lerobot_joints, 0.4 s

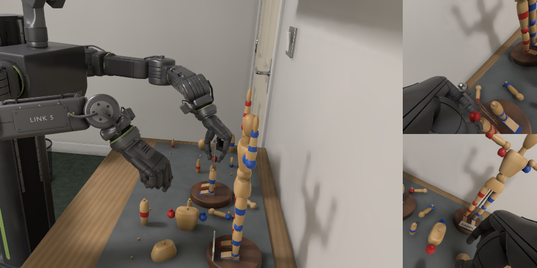R joints 90 59 -85 94 75 -60 42, 608 -275 150, 0 18 -98, 100 0 0, 16, tips 12 19 105, 12 59 105, 6 37 62, -9 34 55, -18 33 50. L joints 90 7 -87 59 66 -66 59, 671 -35 127, -6 -17 -98, -100 0 6, 6, tips 13 -25 104, 13 -51 105, 6 -37 57, -8 -34 50, -18 -34 46. Torso joints 586. Base. Camera 893 -852 538, -29 88 -38, 94 33 6
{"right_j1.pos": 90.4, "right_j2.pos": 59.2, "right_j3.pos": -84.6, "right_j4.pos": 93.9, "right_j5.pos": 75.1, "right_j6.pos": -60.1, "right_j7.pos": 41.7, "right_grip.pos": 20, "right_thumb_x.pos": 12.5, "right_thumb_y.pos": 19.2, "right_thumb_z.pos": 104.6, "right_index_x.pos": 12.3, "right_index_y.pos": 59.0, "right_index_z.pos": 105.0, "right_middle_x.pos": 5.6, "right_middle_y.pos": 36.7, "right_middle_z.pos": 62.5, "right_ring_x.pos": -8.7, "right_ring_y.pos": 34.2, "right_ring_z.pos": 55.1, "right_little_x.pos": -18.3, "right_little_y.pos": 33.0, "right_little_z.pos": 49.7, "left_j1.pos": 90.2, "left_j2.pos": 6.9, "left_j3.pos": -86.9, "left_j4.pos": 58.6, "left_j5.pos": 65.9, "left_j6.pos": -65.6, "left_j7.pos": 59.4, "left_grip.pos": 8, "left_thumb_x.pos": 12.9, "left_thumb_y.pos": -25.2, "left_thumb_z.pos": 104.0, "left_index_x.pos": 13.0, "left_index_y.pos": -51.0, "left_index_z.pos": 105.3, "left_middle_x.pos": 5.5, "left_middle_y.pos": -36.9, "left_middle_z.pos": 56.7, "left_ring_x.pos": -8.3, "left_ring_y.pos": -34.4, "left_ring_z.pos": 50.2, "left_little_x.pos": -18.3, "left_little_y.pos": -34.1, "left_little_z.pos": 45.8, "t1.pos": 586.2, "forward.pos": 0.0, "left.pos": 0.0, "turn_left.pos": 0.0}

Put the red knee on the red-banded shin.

{"right_j1.pos": 90.4, "right_j2.pos": 59.2, "right_j3.pos": -84.6, "right_j4.pos": 93.9, "right_j5.pos": 75.1, "right_j6.pos": -60.1, "right_j7.pos": 41.7, "right_grip.pos": 20, "right_thumb_x.pos": 12.6, "right_thumb_y.pos": 19.3, "right_thumb_z.pos": 104.6, "right_index_x.pos": 12.2, "right_index_y.pos": 59.0, "right_index_z.pos": 105.0, "right_middle_x.pos": 5.6, "right_middle_y.pos": 36.7, "right_middle_z.pos": 62.2, "right_ring_x.pos": -8.7, "right_ring_y.pos": 34.2, "right_ring_z.pos": 55.2, "right_little_x.pos": -17.6, "right_little_y.pos": 33.2, "right_little_z.pos": 49.2, "left_j1.pos": 89.6, "left_j2.pos": 5.4, "left_j3.pos": -86.5, "left_j4.pos": 55.3, "left_j5.pos": 67.7, "left_j6.pos": -66.6, "left_j7.pos": 56.9, "left_grip.pos": 0, "left_thumb_x.pos": 12.8, "left_thumb_y.pos": -30.3, "left_thumb_z.pos": 103.3, "left_index_x.pos": 13.5, "left_index_y.pos": -46.5, "left_index_z.pos": 104.3, "left_middle_x.pos": 5.4, "left_middle_y.pos": -36.8, "left_middle_z.pos": 57.4, "left_ring_x.pos": -8.4, "left_ring_y.pos": -33.7, "left_ring_z.pos": 50.9, "left_little_x.pos": -18.1, "left_little_y.pos": -34.1, "left_little_z.pos": 45.9, "t1.pos": 586.2, "forward.pos": -0.1, "left.pos": -0.1, "turn_left.pos": 0.0}
